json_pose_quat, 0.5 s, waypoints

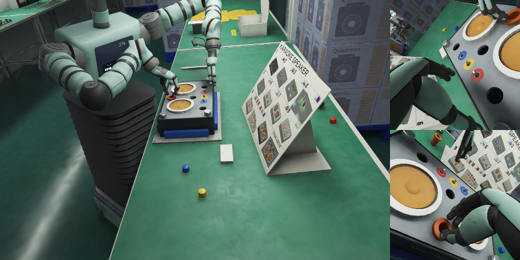R 384 45 109, 2 1 -100, 92 39 2, 18, tips 13 24 105, 18 54 106, 3 54 106. L 464 206 124, 1 -1 -100, -64 77 -2, 81, tips 13 10 103, 18 -89 104, 4 -90 105. Base. Camera 1193 -653 612, -59 59 -54, 75 66 -9
{"right": {"position": [0.384, 0.045, 0.109], "rotation": [0.006, 0.551, 0.835, 0.009], "gripper": 0.018, "thumb": [0.013, 0.024, 0.105], "index": [0.018, 0.054, 0.106], "middle": [0.003, 0.054, 0.106]}, "left": {"position": [0.464, 0.206, 0.124], "rotation": [0.004, -0.343, 0.939, -0.008], "gripper": 0.081, "thumb": [0.013, 0.010, 0.103], "index": [0.018, -0.089, 0.104], "middle": [0.004, -0.090, 0.105]}, "base": [0.000, 0.000, 0.000]}

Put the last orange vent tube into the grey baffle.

{"right": {"position": [0.384, 0.045, 0.124]}, "left": {"position": [0.503, 0.257, 0.111], "rotation": [0.005, -0.501, 0.866, -0.004], "gripper": 0.064, "thumb": [0.013, -0.002, 0.104], "index": [0.018, -0.078, 0.105], "middle": [0.004, -0.079, 0.105]}}
